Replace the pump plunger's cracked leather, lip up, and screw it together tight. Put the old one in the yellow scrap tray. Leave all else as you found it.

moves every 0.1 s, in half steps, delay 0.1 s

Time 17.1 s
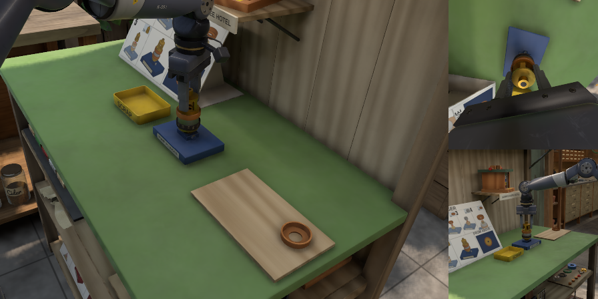C536 R487620457500600500470500405043e439536392

R499498496500388500500
R499498496500390500500
R498498494500388500500
R498498494500388500500
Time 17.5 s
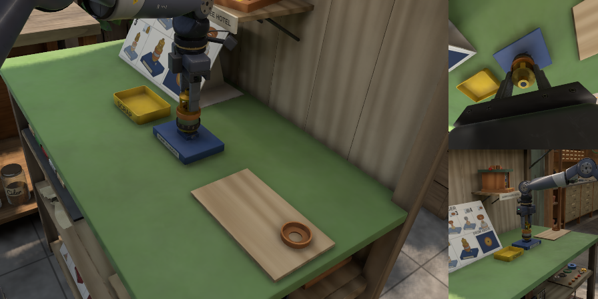C536 R487620457500600500560500420043e439536392

R498498494501388502500
R500498494501390502500
R500498494501388502500
R500498494501388502500
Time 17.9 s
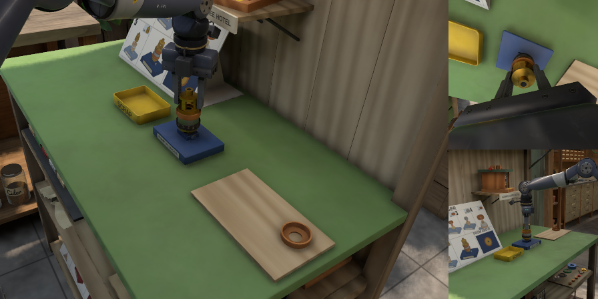C536 R487620457500600500600499492043e439536392

R500498494501388502500
R502498493501390502500
R502498493500388500500
R502498493500388500500
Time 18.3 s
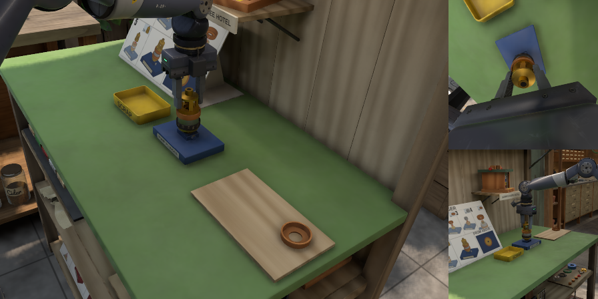C536 R487620457500600500572500569043e439536392

R502498495500414500500
R502498495500458500500
hold
hold
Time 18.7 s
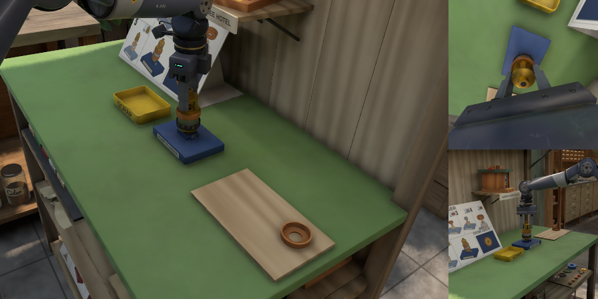C536 R486620457500600500529500596043e439536392

R502498495500502500510
hold
hold
hold
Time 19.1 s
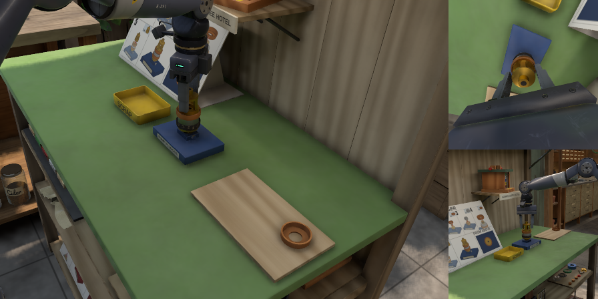C536 R487620457500600500530500595053e439536391

R499498498500508500500
R501498497500546500500
R501500497500588500500
R499500498500610500500
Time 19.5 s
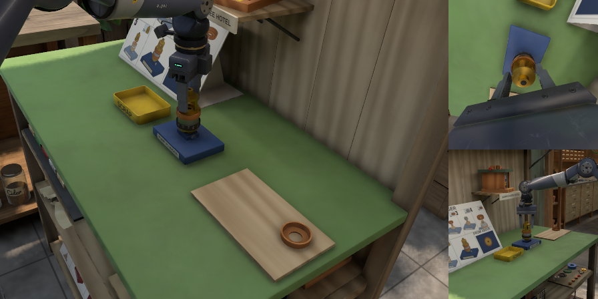C536 R487619457500600500543500590053e439536391

R499498498500612500500
R499498498500612500500
R499498498500612500500
R499498498500610500500
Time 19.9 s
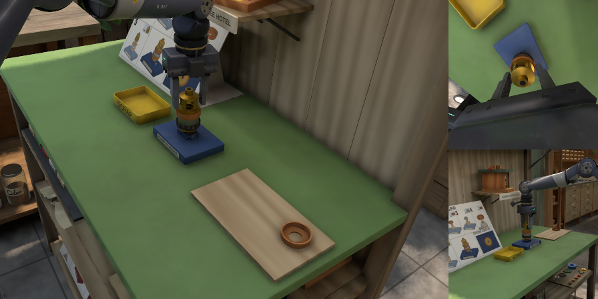C536 R487620457500600500598500518053e439536391

R499498498500612500500
R499498498500612500500
R499498498500612500500
R499498496500612500500
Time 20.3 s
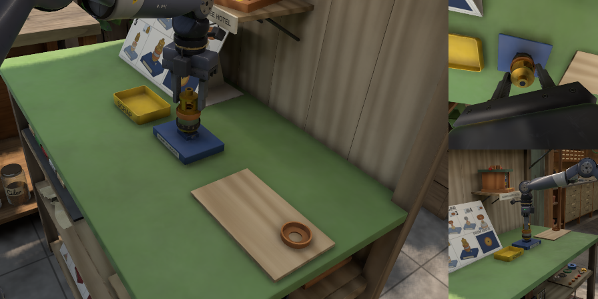C536 R487620457500600500579500439053e439536391

R499498496500612500500
R499498498500610500500
R499498498500612500500
R499500498500612500500
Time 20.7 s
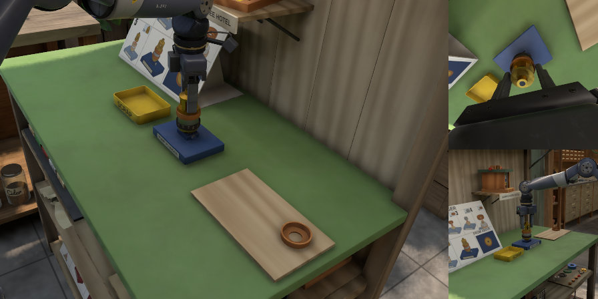C536 R487619457500600499507499400053e439536391

R499498498500612500500
R501498497500610500500
R501498497500604500460
R499498498500566500460
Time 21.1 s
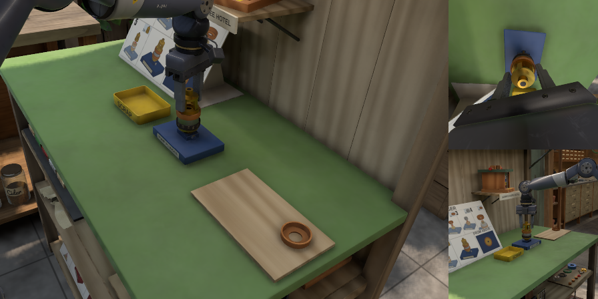C536 R487620456500600499431500428052e440536392

R499498498502522499460
R499498498502502499490
R499498498500492500490
R499498498500454500490
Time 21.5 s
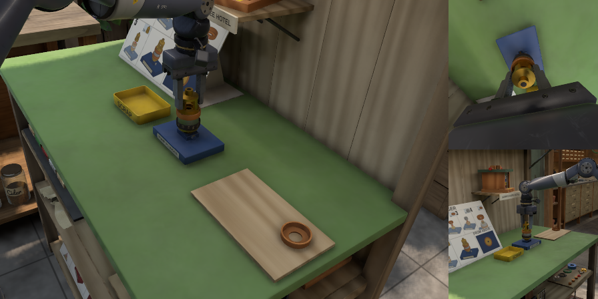C536 R487620456500600500418500442043e440536391

R499498498500412500500
R499498498502392499500
R499498498502388499500
R499498496500388500500
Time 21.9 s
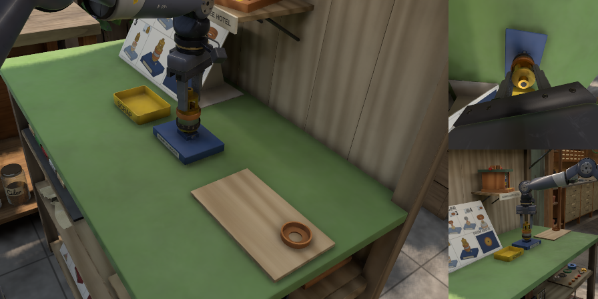C536 R487620457500600500470500405043e439536391

R497498497500388500500
R499498496500388500500
R498498494500388500500
R498498494501390502500
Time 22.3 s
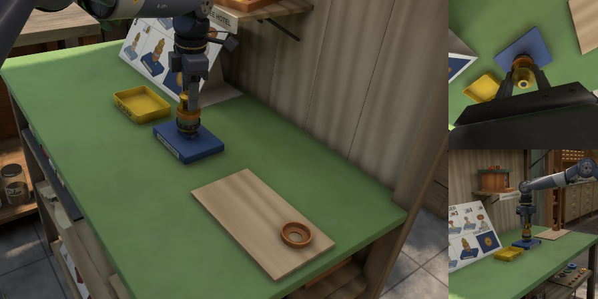C536 R487619457500600500552499414043e439536392

R498498494501388502500
R498498494500388500500
R500498494500388500500
R500498494500388500500
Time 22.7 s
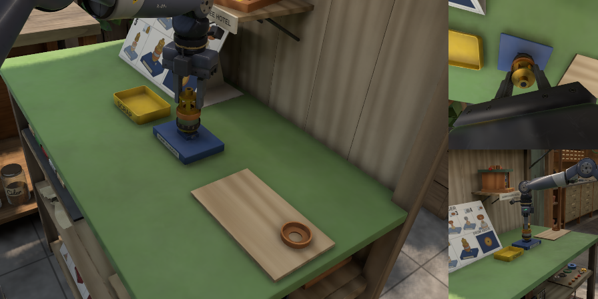C536 R487619457500600500596500471043e439536392

R500498494500388500500
R502498493501388502500
R502498493501390502500
R502498493500390500500
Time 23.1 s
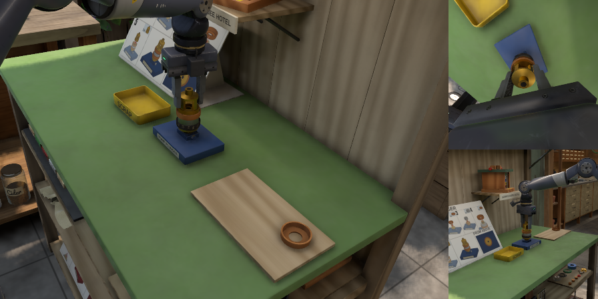C536 R487619457500600500585500553043e439536392

R502498493500396500500
R504498494500434500500
R504498494
hold
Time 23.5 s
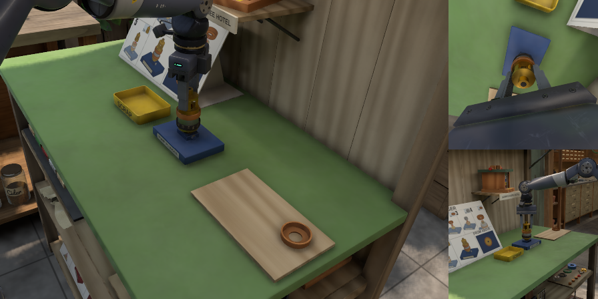C536 R486619457500600500531500595043e439536392

R504498494500500500500
hold
hold
R504498494500502500510
